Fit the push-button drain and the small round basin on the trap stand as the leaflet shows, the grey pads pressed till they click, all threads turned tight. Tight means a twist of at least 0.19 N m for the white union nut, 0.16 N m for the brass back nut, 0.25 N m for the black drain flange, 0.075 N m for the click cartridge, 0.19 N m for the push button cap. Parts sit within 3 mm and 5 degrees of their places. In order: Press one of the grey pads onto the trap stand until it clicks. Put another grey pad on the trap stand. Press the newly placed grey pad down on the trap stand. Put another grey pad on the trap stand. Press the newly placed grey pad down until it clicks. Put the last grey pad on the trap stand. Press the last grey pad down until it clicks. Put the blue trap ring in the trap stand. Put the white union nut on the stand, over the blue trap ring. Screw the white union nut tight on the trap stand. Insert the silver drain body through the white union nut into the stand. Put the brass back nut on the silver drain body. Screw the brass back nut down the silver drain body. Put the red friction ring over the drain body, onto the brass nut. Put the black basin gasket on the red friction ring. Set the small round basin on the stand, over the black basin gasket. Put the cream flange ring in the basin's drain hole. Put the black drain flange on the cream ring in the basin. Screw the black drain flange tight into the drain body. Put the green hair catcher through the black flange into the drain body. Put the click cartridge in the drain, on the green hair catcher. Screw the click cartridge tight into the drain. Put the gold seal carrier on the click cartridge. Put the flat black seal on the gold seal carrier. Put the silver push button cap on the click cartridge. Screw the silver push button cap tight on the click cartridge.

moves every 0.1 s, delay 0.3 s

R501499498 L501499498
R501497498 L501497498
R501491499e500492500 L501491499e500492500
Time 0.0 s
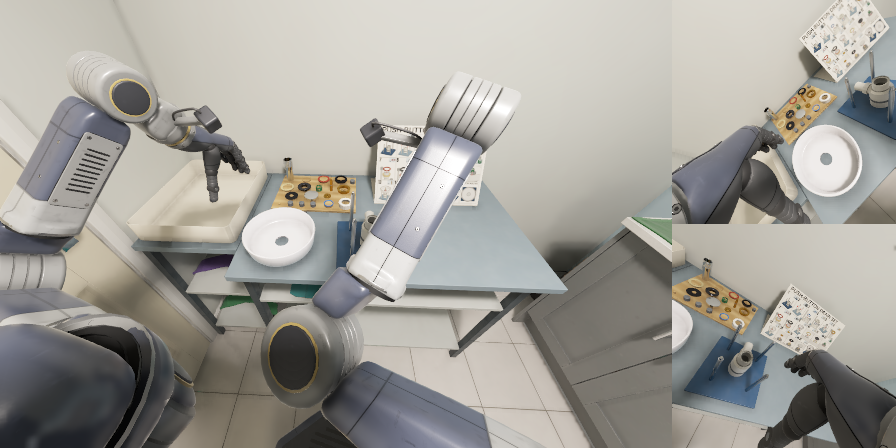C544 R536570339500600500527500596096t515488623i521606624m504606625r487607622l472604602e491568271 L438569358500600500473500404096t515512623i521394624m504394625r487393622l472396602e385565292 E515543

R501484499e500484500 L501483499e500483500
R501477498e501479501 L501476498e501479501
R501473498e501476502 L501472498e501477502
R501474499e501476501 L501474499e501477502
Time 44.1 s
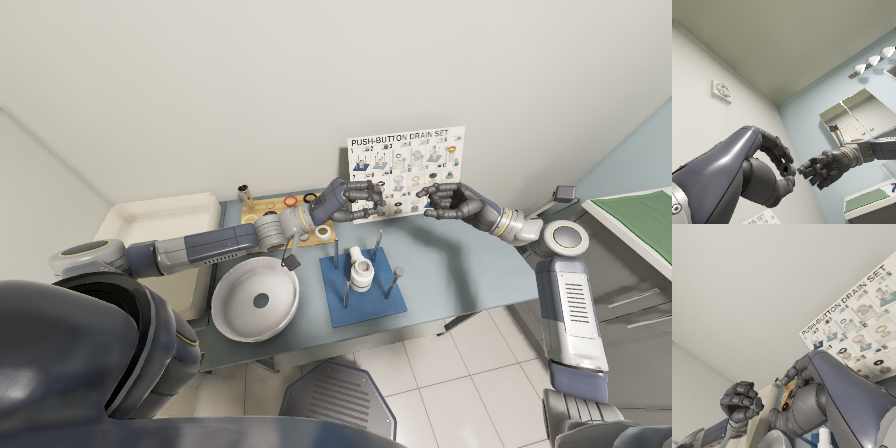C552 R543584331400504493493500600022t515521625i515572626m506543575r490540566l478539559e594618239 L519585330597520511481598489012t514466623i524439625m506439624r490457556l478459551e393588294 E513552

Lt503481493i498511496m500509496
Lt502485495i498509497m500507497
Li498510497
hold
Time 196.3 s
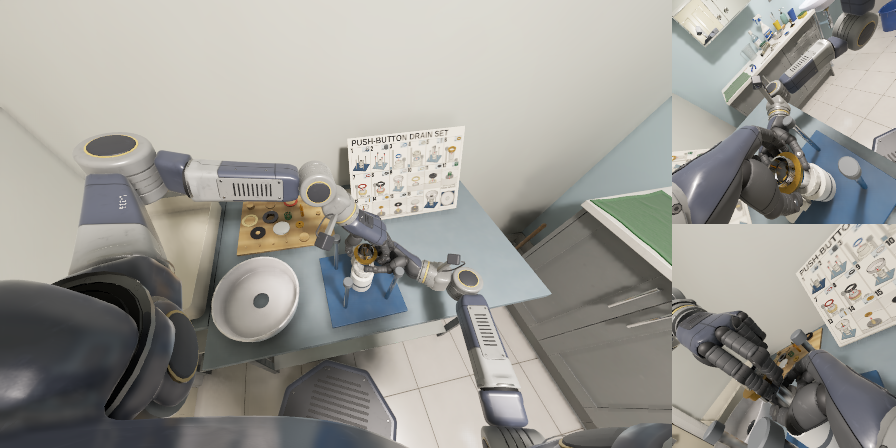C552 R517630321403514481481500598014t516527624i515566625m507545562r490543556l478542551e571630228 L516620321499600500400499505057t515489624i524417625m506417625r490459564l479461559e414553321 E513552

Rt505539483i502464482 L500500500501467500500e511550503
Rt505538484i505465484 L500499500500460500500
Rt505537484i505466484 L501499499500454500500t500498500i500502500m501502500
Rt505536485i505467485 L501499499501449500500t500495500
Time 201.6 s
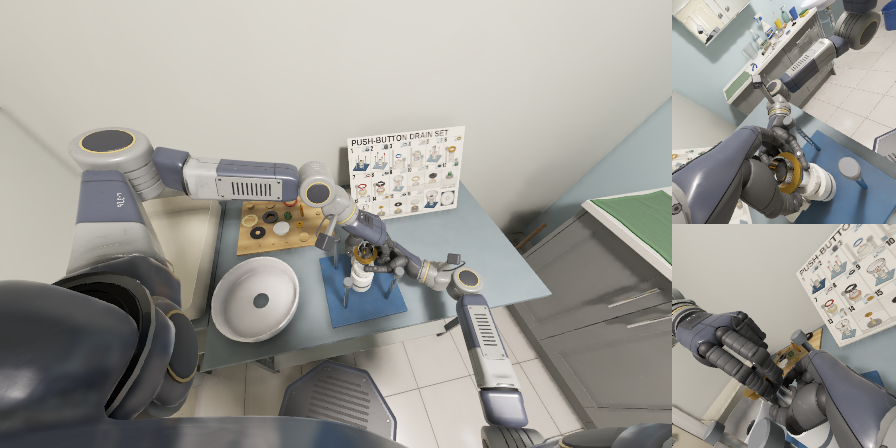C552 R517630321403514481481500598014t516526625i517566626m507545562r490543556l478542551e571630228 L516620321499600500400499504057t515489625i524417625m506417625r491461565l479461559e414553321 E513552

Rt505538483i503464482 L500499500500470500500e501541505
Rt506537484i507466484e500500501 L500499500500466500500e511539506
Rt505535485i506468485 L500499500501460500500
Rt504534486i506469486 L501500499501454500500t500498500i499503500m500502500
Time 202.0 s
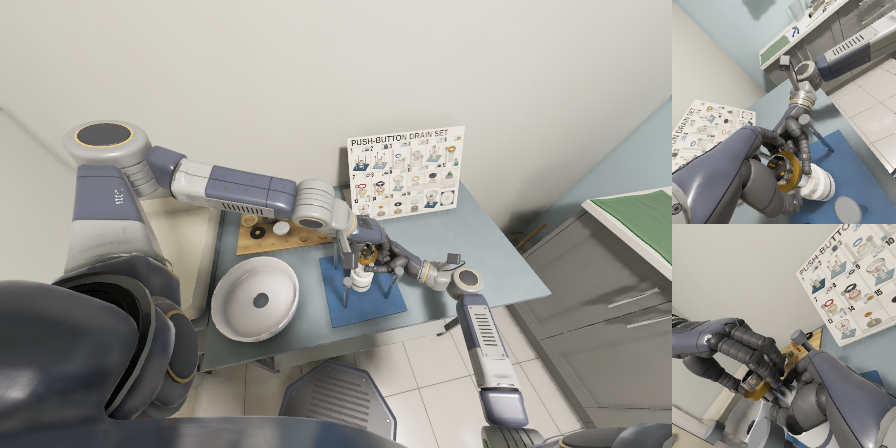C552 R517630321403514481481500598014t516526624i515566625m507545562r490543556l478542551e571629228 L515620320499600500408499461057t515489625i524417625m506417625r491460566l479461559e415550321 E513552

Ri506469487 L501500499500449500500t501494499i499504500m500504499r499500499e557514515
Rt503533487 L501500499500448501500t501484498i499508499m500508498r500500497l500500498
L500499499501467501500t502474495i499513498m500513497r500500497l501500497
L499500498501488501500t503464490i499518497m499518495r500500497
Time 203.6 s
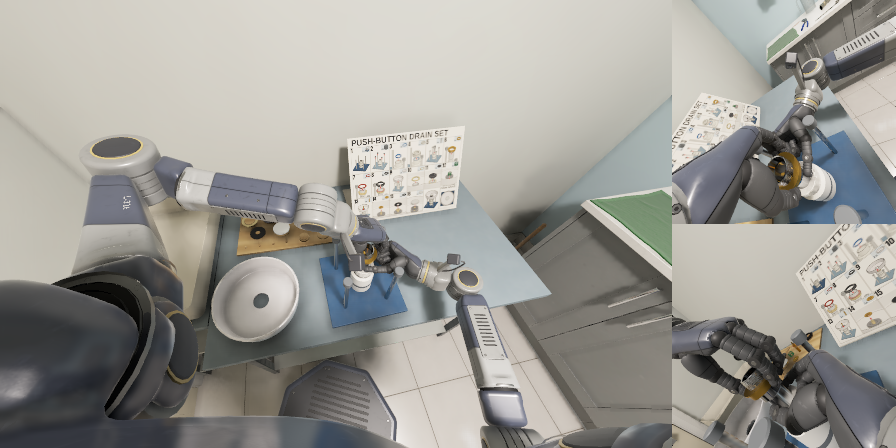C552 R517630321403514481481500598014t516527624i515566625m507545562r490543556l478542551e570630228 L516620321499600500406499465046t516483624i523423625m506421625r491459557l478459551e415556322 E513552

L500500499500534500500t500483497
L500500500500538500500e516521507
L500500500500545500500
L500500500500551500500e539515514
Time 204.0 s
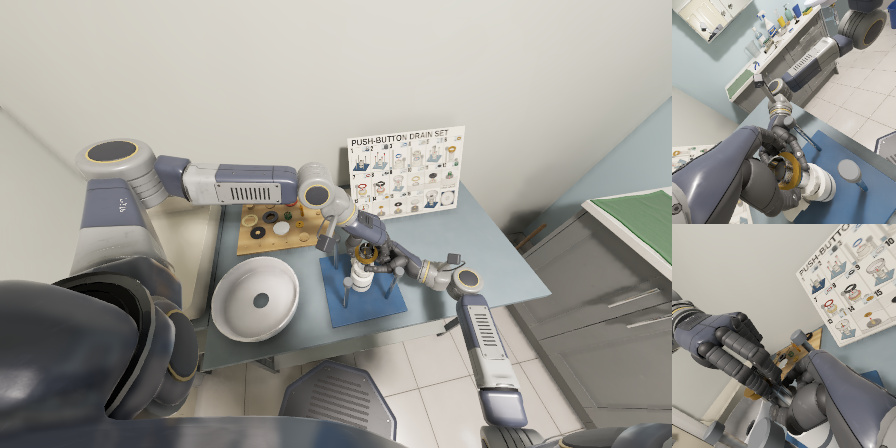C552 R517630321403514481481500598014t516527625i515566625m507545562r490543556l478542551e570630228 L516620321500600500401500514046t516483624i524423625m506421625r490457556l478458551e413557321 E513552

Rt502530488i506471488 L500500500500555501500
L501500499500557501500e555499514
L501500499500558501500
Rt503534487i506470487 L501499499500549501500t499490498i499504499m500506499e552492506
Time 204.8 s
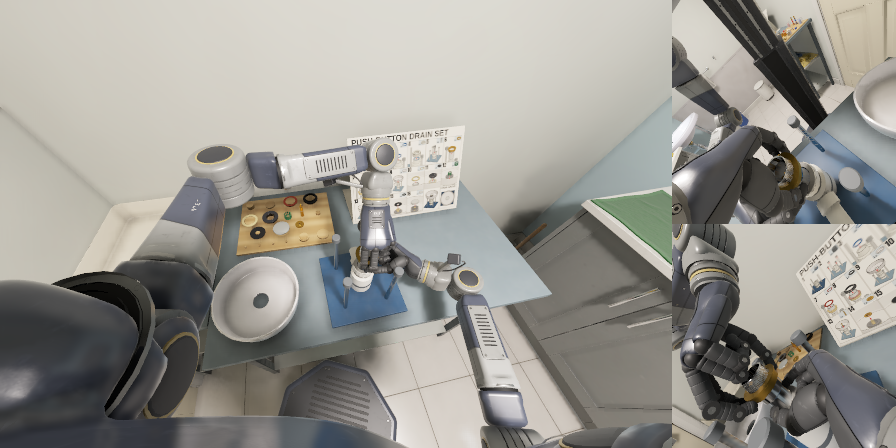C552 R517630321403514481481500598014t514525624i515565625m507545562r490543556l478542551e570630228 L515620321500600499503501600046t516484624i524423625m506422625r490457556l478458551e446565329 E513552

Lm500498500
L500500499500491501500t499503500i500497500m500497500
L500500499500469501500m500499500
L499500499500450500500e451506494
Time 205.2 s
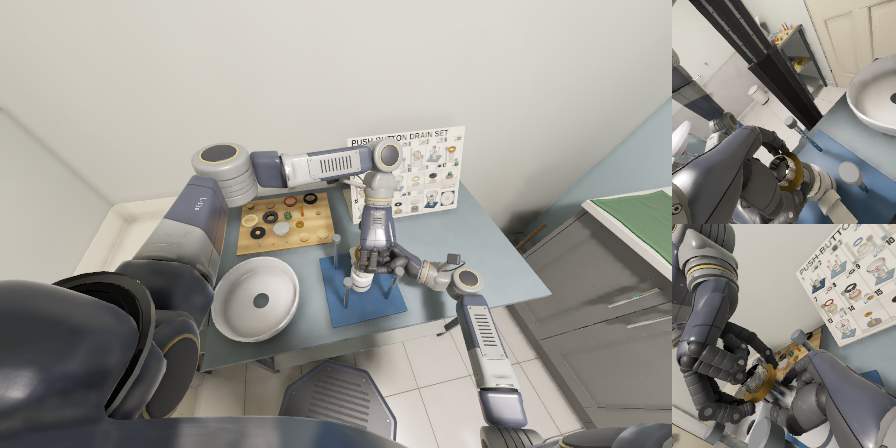C552 R517630321403514481481500598014t515526624i516565625m507545562r490543556l478542551e570630228 L516620321501600500506500600052t516486624i524420625m506419625r490457556l478458551e448564329 E513552

Rt504538484i505467484 L497500499501443499500i500499500r500502504l500501504
L497500499500443499500r500501504l500501503e445498486
L499499499500445499500r500502507l501502506
L500499499500449499500l500501503e464478487
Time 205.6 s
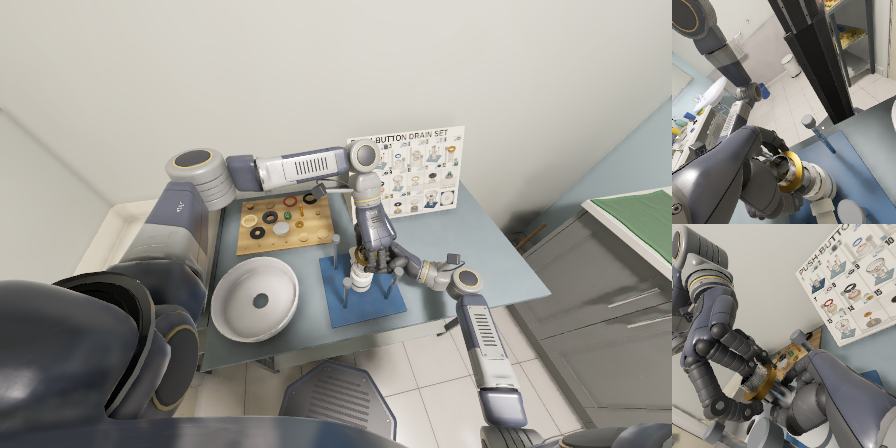C552 R517630321403514481481500598014t515526624i516565625m507545562r490543556l478542551e570630228 L516620321499600501455499589056t516489624i524418625m506417625r490457556l478458551e437566328 E513552

L501499498500458499500t499500500r500500504l500500503e476468491
Rt505537485i506467485 L500499498500466499500r500500502l500500502
L500500499500469500500r500500502
L499500498500470500500
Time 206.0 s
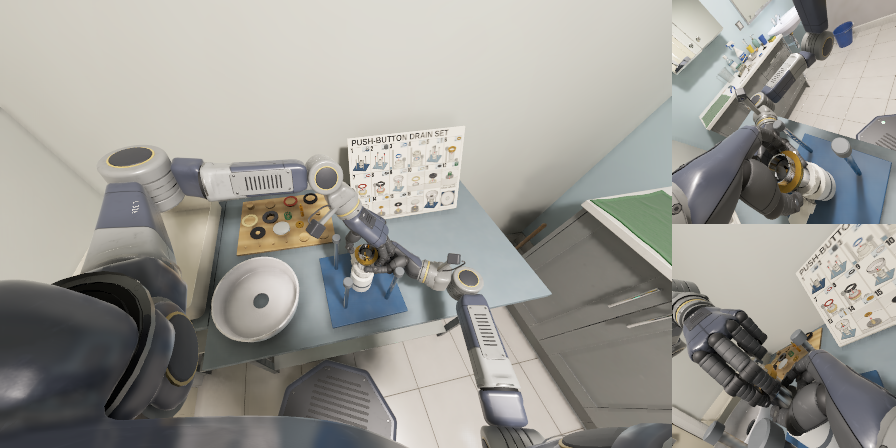C552 R517630321403514481481500598014t514526624i515565625m507545562r490543556l478542551e571630228 L515620321499600500405499530057t516489624i524418625m506418625r490460563l478460557e417561322 E513552

L500500497500471500500r500500502l501500501e501492500
Rt504536486i506468486 L500499497500471500500r500500501e499524502
Re501501501 L500499499500470500500e501541504
L500499500501466500500e510552505
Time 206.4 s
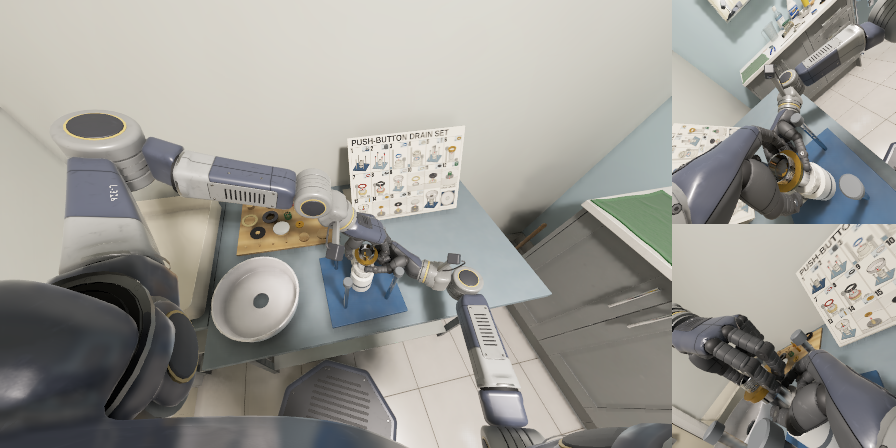C552 R517630321403514481481500598014t515526624i515565625m507545562r490543556l478542551e570630228 L515620321499600500401499484057t515489624i524418625m506418625r490460565l478461558e415547321 E513552

L501500500501458500500e527547509
L501500500500451500500t500499500i500501500
L501500499500446500500t501493500i500504500m500503500r500500499
L501500499501449501500t501484499i499508500m500507499r500500497l500500498e563514511
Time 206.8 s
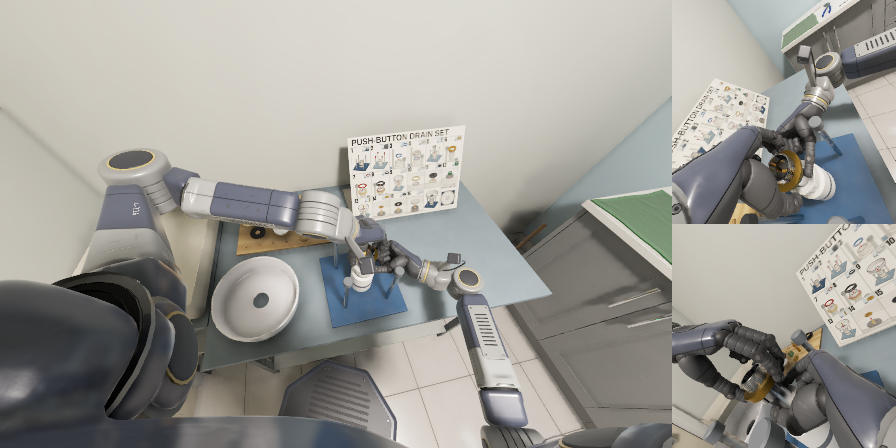C552 R517630321403514481481500598014t514526624i515565625m507545562r490543556l478542551e571630228 L515620320500600500421500439057t515489624i524418625m506417625r490460566l479460559e416563322 E513552

L500500498501469501500t500497500i500504500m500504500r501500500l500501500
Lt500499500i500501500m500501500r500500501
Lt502484497i499509499m500508499r500499500l501500500
L499499499500500501500t504468492i498516497m500514496r500500497l501499498
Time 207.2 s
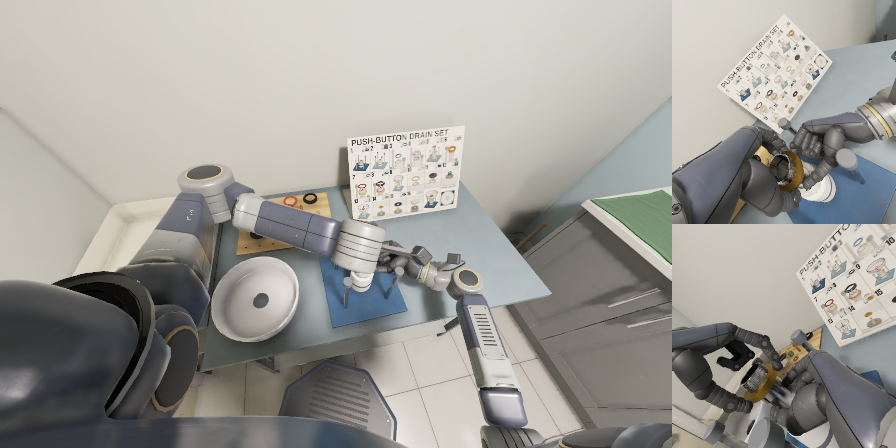C552 R517630321403514481481500598014t515526624i515565625m507545562r490543556l478542551e570630228 L516620320501600500482500402048t515483624i524420626m506420625r490460564l479460558e438573327 E513552

Lt504462488i498520496m500518495r500500497
Rt504535486i506469486 L500499499500506500500t504467490i498518496m500516495r500500497l500500497
L500500499500527500500t504469492i498518497m500516496r500500497l500500498e468490497
L499500500500546501500t503473493i499516497m500514496l500500498
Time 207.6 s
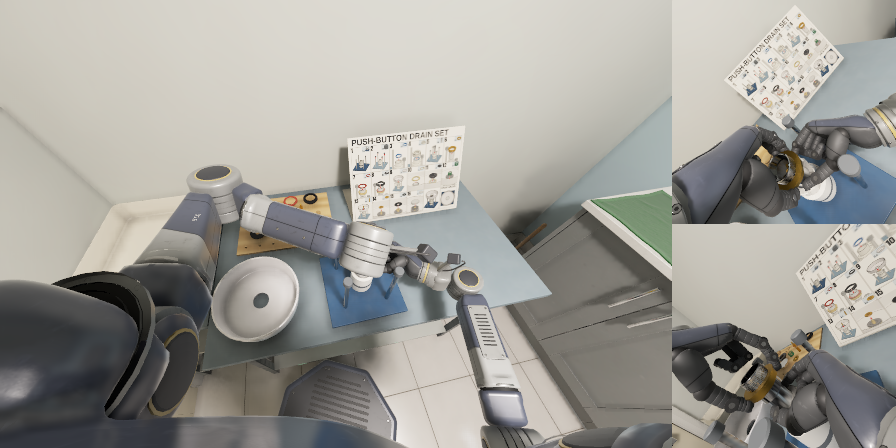C552 R517630321403514481481500598014t515526624i515565625m507545562r490543556l478542551e570630228 L516620320500600500486500401046t515482624i524421625m506421625r490459564l479461558e442574327 E513552

L498500499500551500500t503477494i499513498m500512497r500500497l500499498e442485486
L499500498500549499500t501482497i499510499m500508499l500499498
L500500498499545500500t501486498i499509499m500507499r500499497l500499498e465477488
L500500498499540500500t501487498i499508499m500506499l500499498
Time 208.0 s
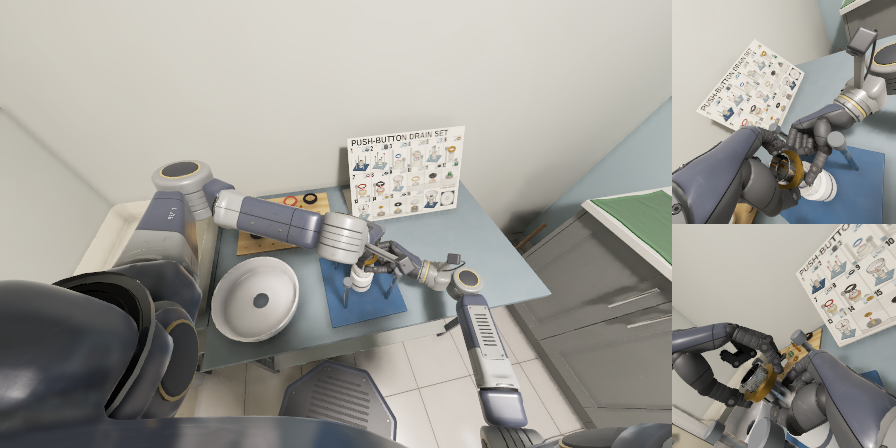C552 R517630321403514481481500598014t515526624i515565625m507545562r490543556l478542551e570630228 L516620321499600500442499418045t515482624i524421625m506422625r490460561l479460555e429571326 E513552

L500500499499537499500t501488498r500499498l500499498
L500499499499535499500t502486498
L500499499500535500500t502483497i499510499m500508498r499499499
L500499498500535500500t502480496i499511499m500509498e509508504
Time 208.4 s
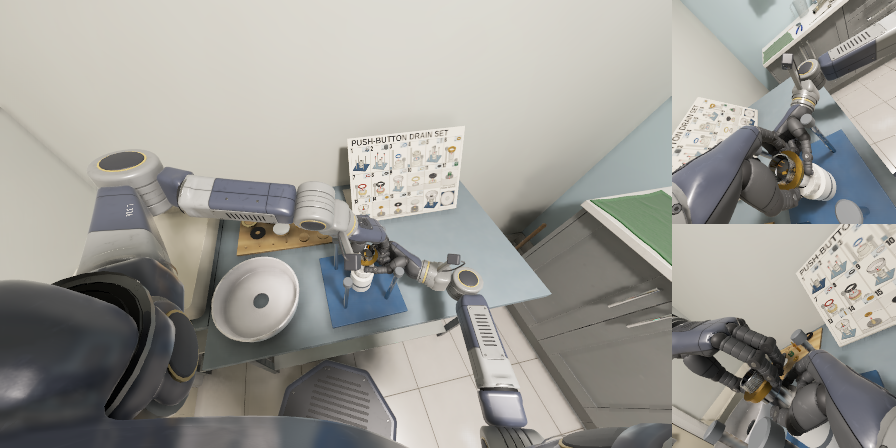C552 R517630321403514481481500598014t515526624i515565625m507545562r490543556l478542551e570630228 L515620321499600500405499470047t515483624i524421625m506422625r490459558l478459552e414562321 E513552

L500499498500537500500t501479496i499512499r499499499
L500499499500544500500r500499499e525516510
L500500499500551500500t501480496
L500500498500555500500e545507515
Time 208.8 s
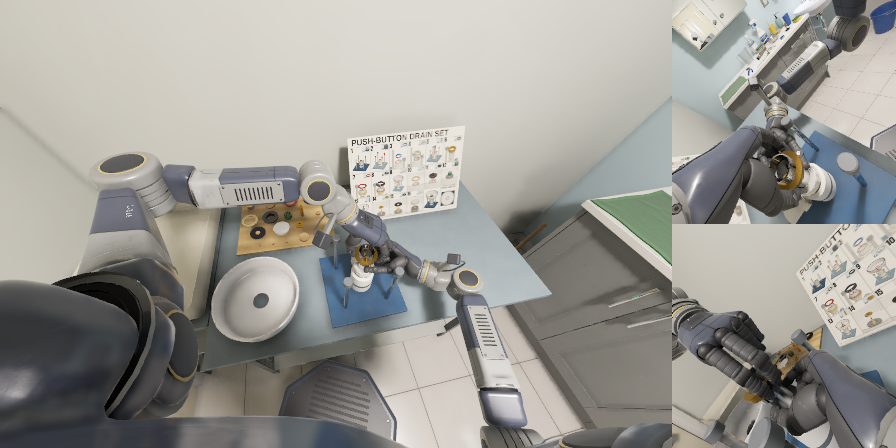C552 R517630321403514481481500598014t515526624i515565625m507545562r490543556l478542551e570630228 L515620321500600500403500523046t516483624i523421625m505422625r490458556l478458551e414563321 E513552

L500499498500557501500
L501499498501557501500t502482496i499510498e558493512
L501500498501553500500t501486498i499508499m501506499
L500499499500534500500t500495500i500502500m500502500
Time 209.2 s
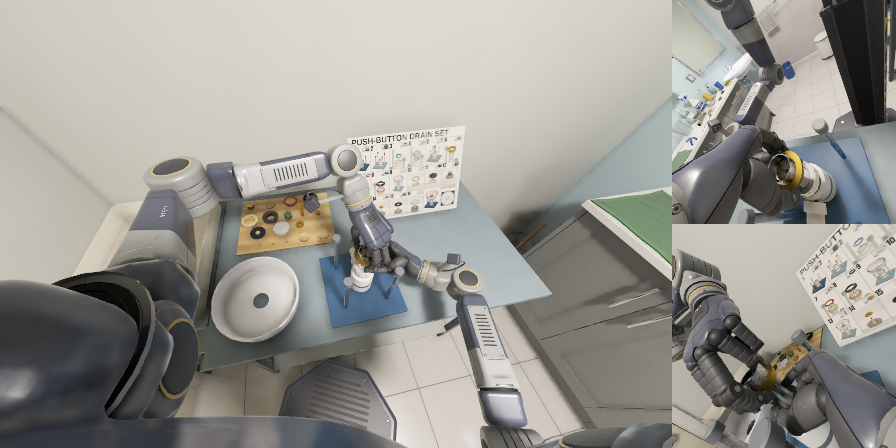C552 R517630321403514481480500598014t515526624i515565625m507545562r490543556l478542551e570630228 L515620321500600500446500584046t515483624i524421626m505422625r490457556l478458551e428569326 E513552

L499499499t499500500i500498500m500498500
L498499499501502501500t499501500i500497500m500497500
Lt500501500i500497500m500497500
Lm500498500
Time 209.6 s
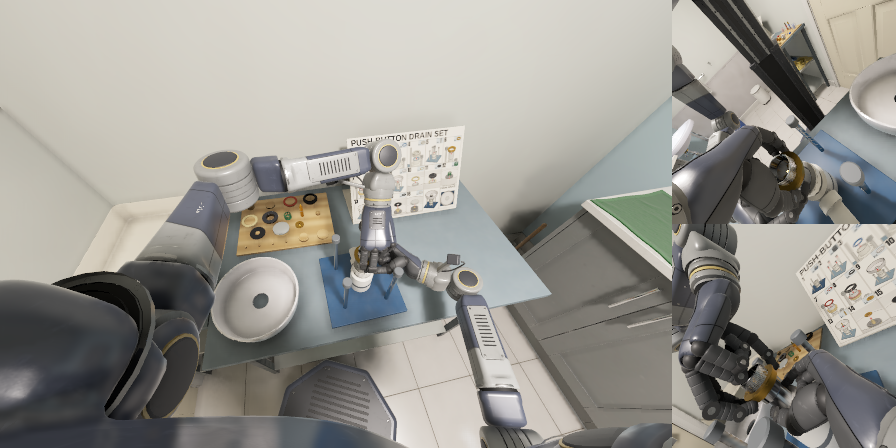C552 R517630321403514481481500598014t515526624i515565625m507545562r490543556l478542551e569630228 L516620321501600499506501600048t515485625i524422626m506422625r490457556l478458551e447567329 E513552

Li500499500m499500500
Lm500501500
Li500501500
Lt500498499
hold
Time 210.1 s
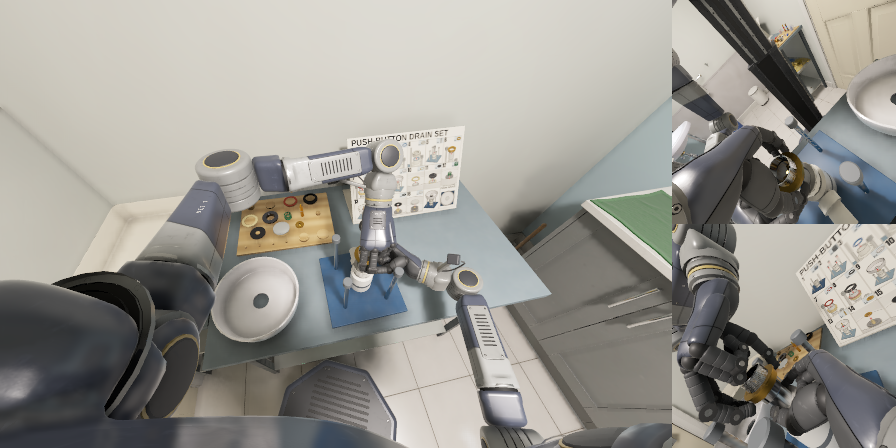C552 R517630321403514481481500598014t515526624i515565625m507545562r490543556l478542551e570630228 L516620321500600500506500600053t515487625i524418626m505420625r490457556l478458551e448567329 E513552

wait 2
L499500499501475500500t500501500i500497500m500497500e477502499
L499500499501451500500t500502500e454504496
L498500499500443499500e445505491
L498499499500442499500t500503501r500501502l500501501
L499499500500444499500t500502501r500502504e451496485
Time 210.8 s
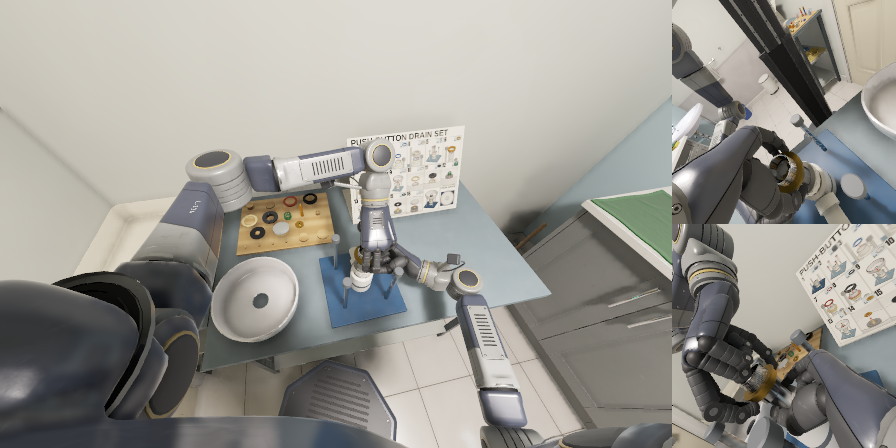C552 R517630321403514481480500598014t515526624i515565625m507545562r490543556l478542551e570630228 L515620321499600501481499598054t515487624i524418626m506419625r490457556l478458551e444567329 E513552

L500499500500447499500i500501500r500501503l501502505
L500499499500454499500m501500500r500501506l501501504e472474490
L500499499500462499500
L500500499500466499500r500500504l500500502
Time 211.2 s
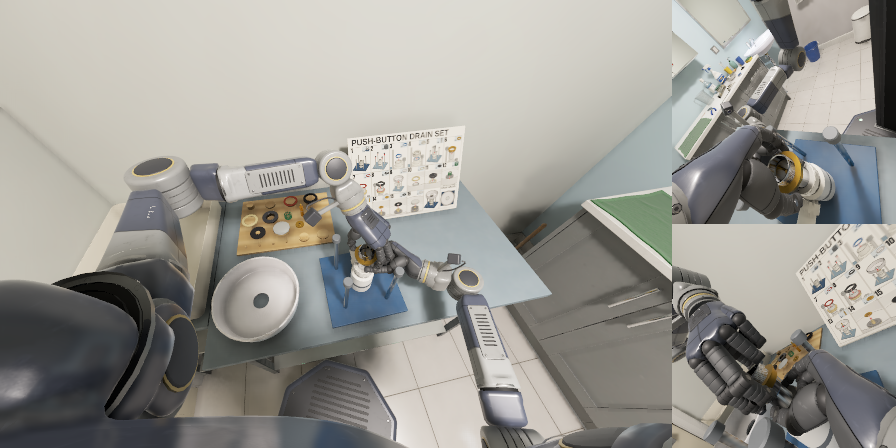C552 R517630321403514481481500598014t515526624i515565625m507545562r490543556l478542551e570630228 L516620321499600501414499551058t515490625i524416626m506417625r490459559l478459552e422567324 E513552

L500500498500467499500r500500502l500500502e497486498
Re500496501 L499500498500467500500r500500502e498512499
L500500498500466500500l500500502e501538500
L500499499501465500500r500500502e509552500
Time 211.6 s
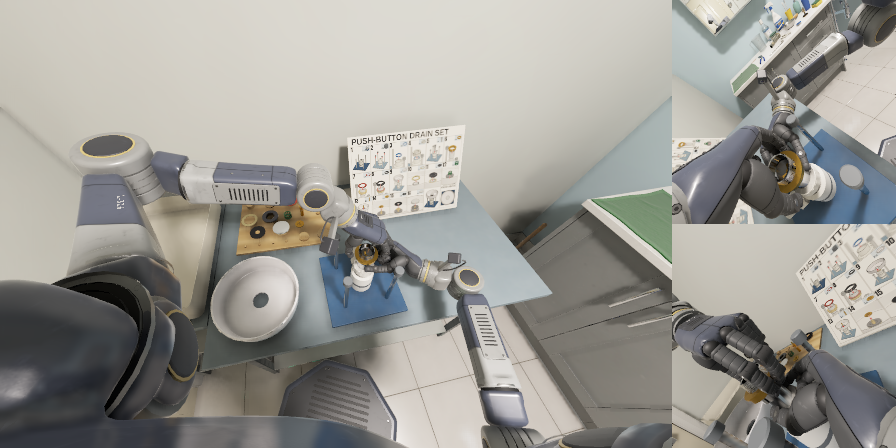C552 R517630321403514481481500598014t515526624i515565625m507545562r490543556l478542551e571630228 L515620321499600500400499495057t515490625i524417626m507418625r490459564l478460556e413555321 E513552

L500499500501460500500e523548503
L500499500500453500500m500501500l501501501
L501499500500448500500t500498500i500501500m500502500
L501500500500445501500t501486499i500507500m500507499r500500498l501500499e565515513
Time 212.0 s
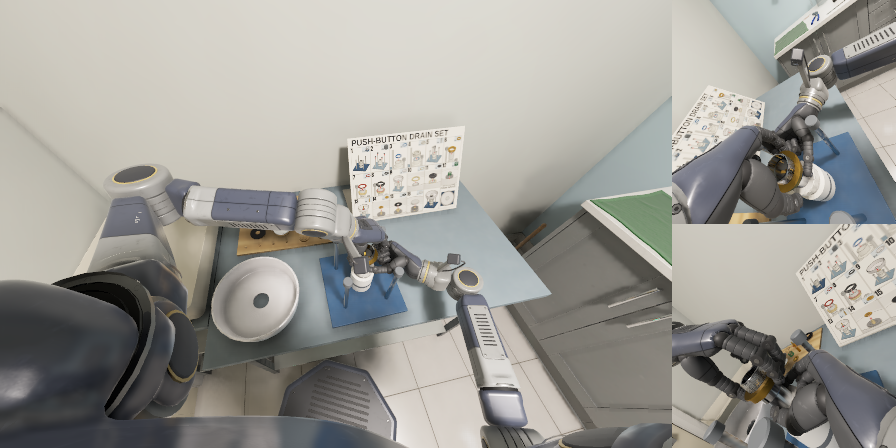C552 R517630321403514481481500598014t515526624i515565625m507545562r490543556l478542551e570630228 L515620320500600500416500446057t515490625i524417626m507417625r490459566l478460559e415569320 E513552

L500500499501458501500t500496500i500505500m500505500r500501500l500500501
L499500498501480501500t500501500i500505500m500505500l500500501
Lt501491499i500504499m499504499r500501500l500500501
Lt502475495i499510498m499511497r500500497l500500498
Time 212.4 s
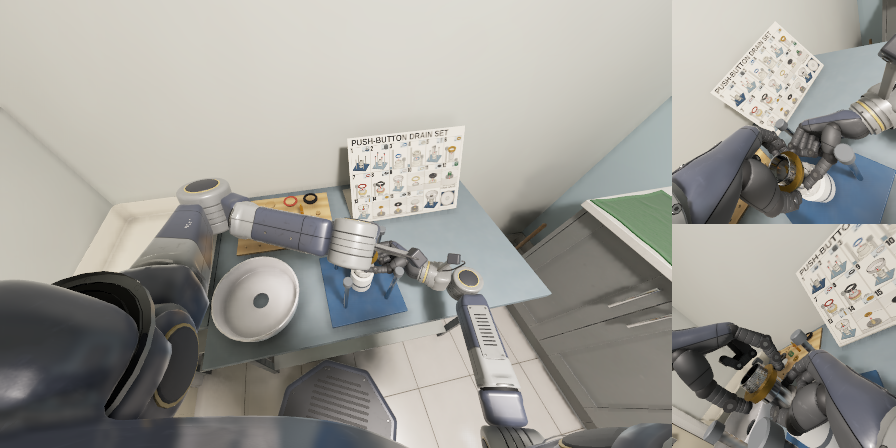C552 R517630321403514481481500598014t515526624i515565625m507545562r490543556l478542551e570630228 L516620321501600500477500403049t515485625i524421626m507421625r490459566l479461559e435580325 E513552

Lt503461489i498517497m499517495l501500497
Lt503464489i498517497r500500497
L500499499500515501500t502468491r500500497l501499497e482492501
L499500500500539501500t502472493i499515497m500515496r500500497
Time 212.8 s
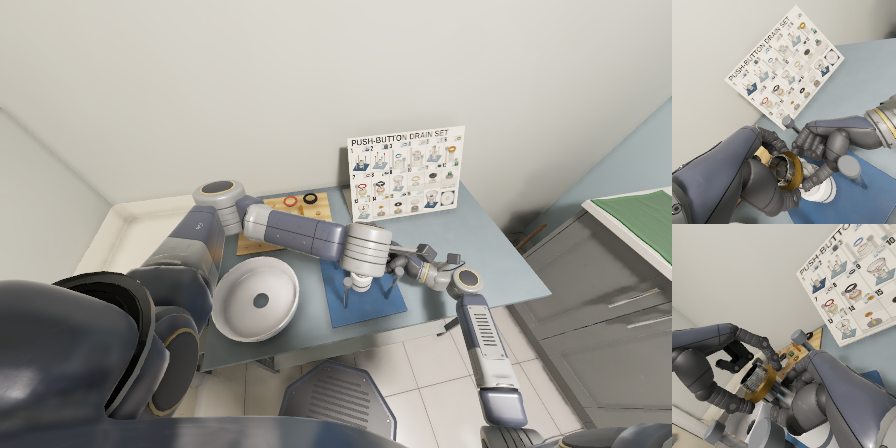C552 R517630321403514481480500598014t515526624i515565625m507545562r490543556l478542551e570630228 L516620321501600500487500401046t515483624i524422625m506422625r490460564l479461559e441581325 E513552

L498500500500551500500t500477495i499513498m500513497r500500497l500500498e439486489
L498499499500552500500t500481496i499510499m500510498r500500497l500500498
L499499499500549500500t499487498i499507499m500507499l500500498e456476488
L500500499499543499500t499490498i499506499m501506499r500499497l500499498e469460493
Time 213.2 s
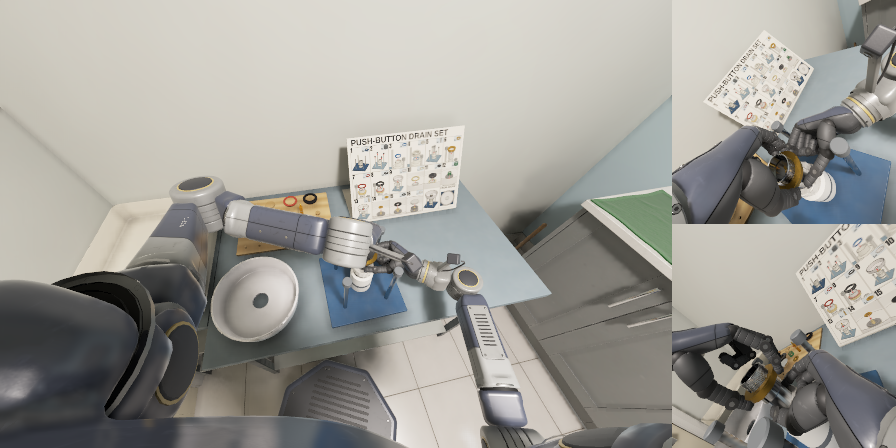C552 R517630321403514481481500598014t515526624i515565625m507545562r490543556l478542551e570630228 L515620321499600500451500413045t516482624i524423625m506422625r490460561l479460555e432579325 E513552

L500500499499538499500t499491499l500499498e484450498
L499500500500535499500t499488498m501508498e494464500
L499499501500534499500t500483497i499508499m500510498r499499499l500499499
L500499501499535499500t500480496i499510499m500511497r499498499l500499499e502511501
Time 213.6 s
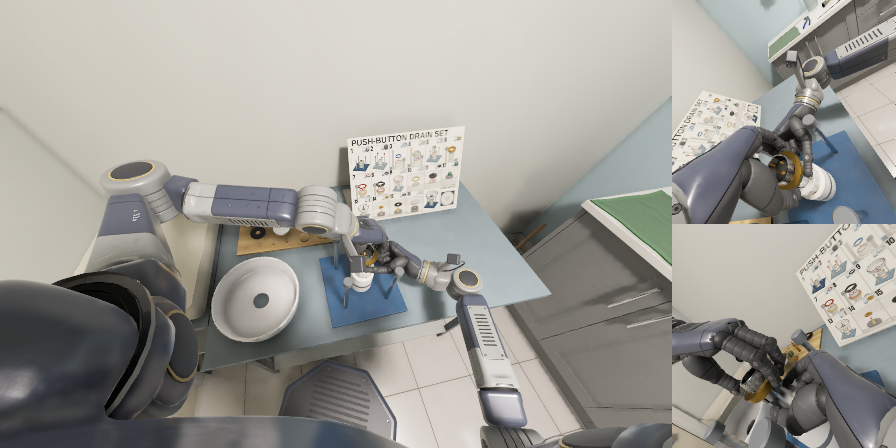C552 R517631321403514481481500598014t515526624i515565625m507545562r490543556l478542551e570630228 L516621320499600500407499464047t516483624i524422625m506421625r491460558l479460553e414567321 E513552

L500499500499536500500t500479496
L500499500500540500500
Rt503536485i506468486 L500499499500547500500t500480497r500499499e529520511
L501499499500553500500t500481497
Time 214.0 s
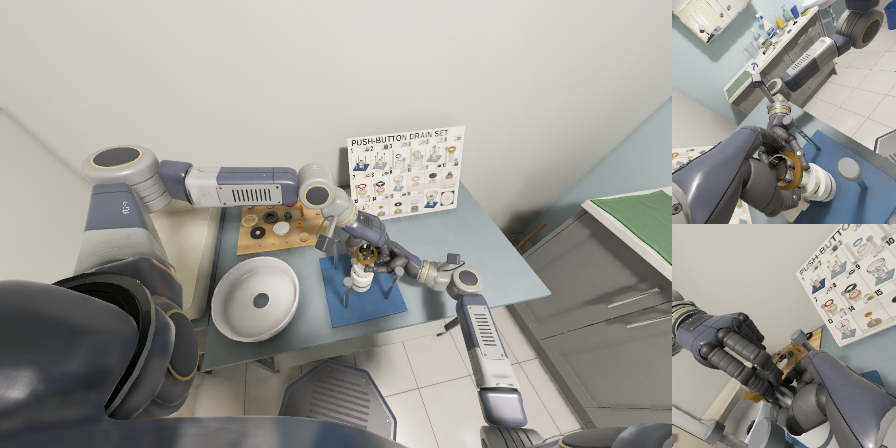C552 R517630321403514481481500598014t515526624i515565625m507545562r490543556l478542551e570630228 L516621321500600500401500516046t516483624i524423625m507422625r490458556l478459551e413560321 E513552

L501499499500556500500e549503515
L501499499500557500500t500482497i499509499m500510498r500499500
L501499499500557501500t500483497i499508499m500509498e559492510
L501499499500545501500t500491499i499504500m500505499
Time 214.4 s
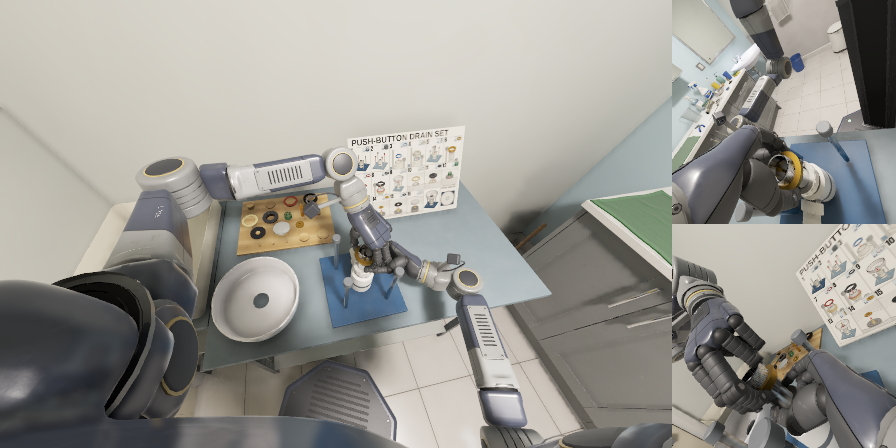C552 R517630321403514481481500598014t515526624i515565625m507545562r490543556l478542551e570630228 L516620321500600500438500578046t515483625i524423625m507422625r490457556l478458551e425568325 E513552

L501498498500522500500t500499500i499500500m500500499r500501500
Lt500501500i500499500m500498500
Lt499502500i500497500m500497500
hold
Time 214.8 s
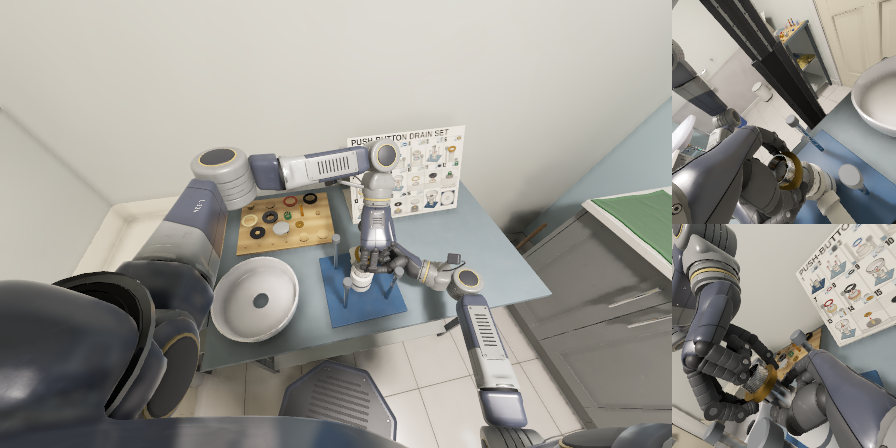C552 R517630321403514481481500598014t515526624i516565625m507545562r490543556l478542551e570630228 L516620321500600499505501600047t516484625i524423626m507422625r490457556l478458551e447566329 E513552

Lm500499500
Lm500501500
Lm500501500
hold
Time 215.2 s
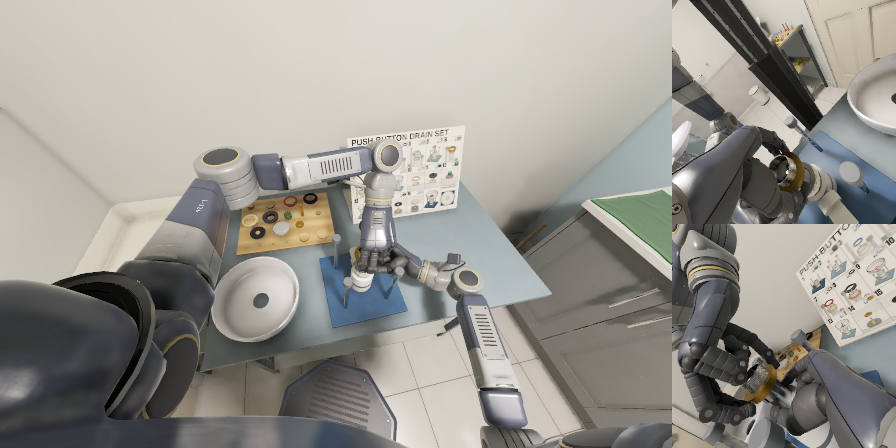C552 R517630321403514481481500598014t514526624i516565625m507545562r490543556l478542551e570630228 L516620321500600500506500600053t516487625i524420626m507419625r490458556l478458551e448566329 E513552

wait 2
L499500500501477500500t500503500i500498500m500497500r500500501l500501501e479501499
L499501500501454500500t499503499r500502503l501502503
L498500499500447500500r500501506l501502505e449506492
L498499499500446500500t500501500
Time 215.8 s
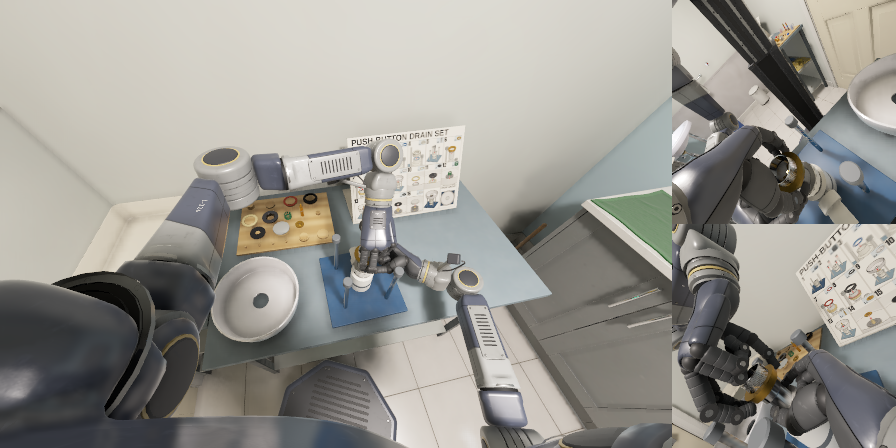C552 R517630321403514481481500598014t514526624i516565625m507545562r490543556l478542551e570630228 L516620321500600500502500600053t515487625i524420626m507420625r490458556l478458551e448566329 E513552

L499499500500445499500r500500503e452497486
L500500499500447499500t500499500r500500502l500500502
L500499499500454499500t500499500r500500502e468476489
L500499499500460499500r500500502l500500502e481467494
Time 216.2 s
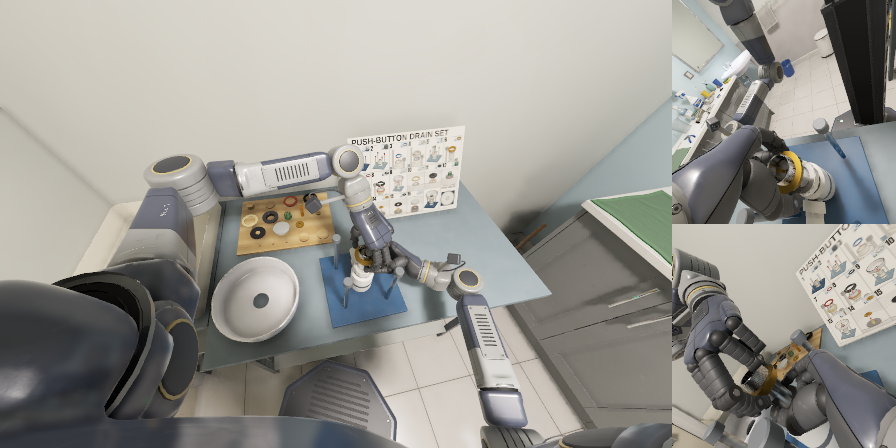C552 R517630321403514481481500598014t514526624i516566625m507545562r490543556l478542551e570630228 L516620321499600501429499570058t515490624i524418626m507417625r490459562l479461556e428568326 E513552

L499500499500463499500t500499500r500501503l500500503
L499500498500466499500t500493500i500503500m499503500l500500501e497475497
L500499497500468500500t500498500i500502500r500500502l500500501e500497500
L500499498500469500500t500491499i500504499m500505499r500499500l501500499e501523502
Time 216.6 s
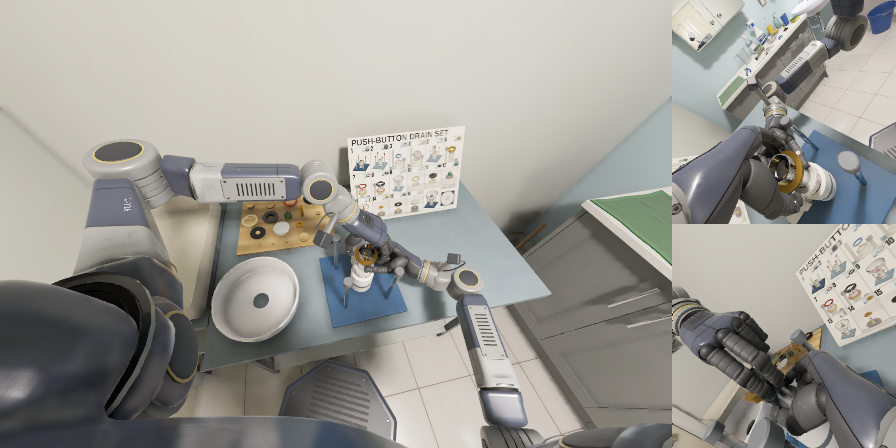C552 R517630321403514481481500598014t514526624i515566625m507545562r490543556l478542551e570630228 L516620321499600500401499510057t515489624i524418626m507417625r490459564l478461558e415558322 E513552

Re501500501 L500499500500476499500t501484498i499509499m500508499r500500497l501500498e501527501
Rt504535486i505468486 Lt502471493i499514498m500514497r500500497
L500499500501497500500t503467491i498517497m499516496r500500497l501500497
Lt503465490i498519497m499519495r500500497
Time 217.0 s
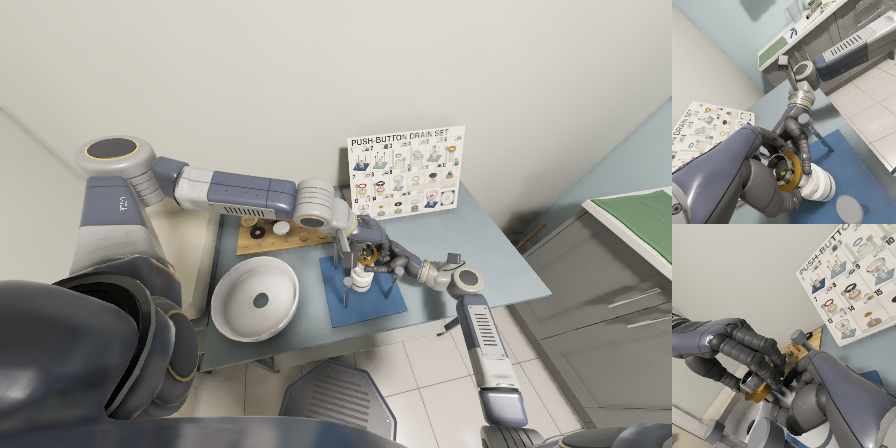C552 R517630321403514481481500598014t514526624i515566625m507545562r490543556l478542551e570630228 L515620320500600500407500464049t515484624i524421625m506420625r490460566l479461559e414556321 E513552

Re499500501 L500500500500509501500l500500498e499490500
Rt504536485i504467485 L500500500500523501500i498519496r500500497l500500498
L499500500500531500500t502466490i498517497m500517496r500500497l500500498
L499500500500534499500t501469491i499515497m501515496l500499498
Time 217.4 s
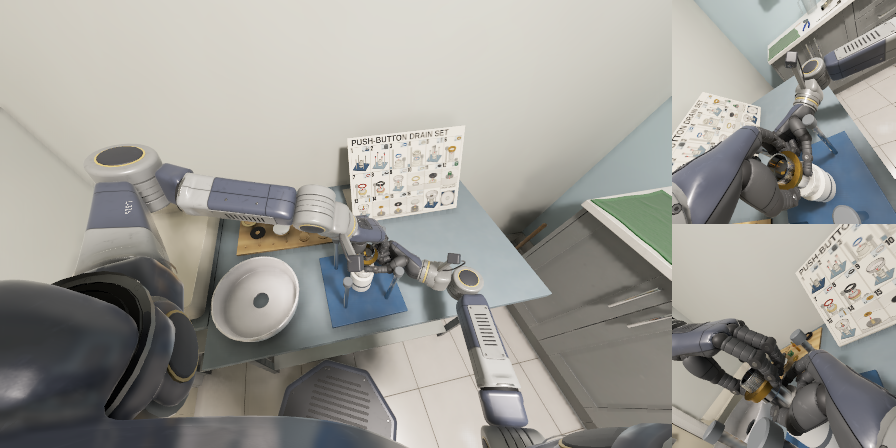C552 R517630321403514481481500598014t515526624i517566625m507545562r490543556l478542551e571630228 L516620321500600500408500461045t515482624i524423625m506422625r490460562l479461556e414560321 E513552

L500499500500536500500t501471492i499514497m501514496r500499497l500499498e506512503
L500499500500537500500t500473493m500513496l500499498
L501500500500539500500t500474494i498513498m500513497e520521508
L500500499500547500500t500475494r499499499l500499499e531516512
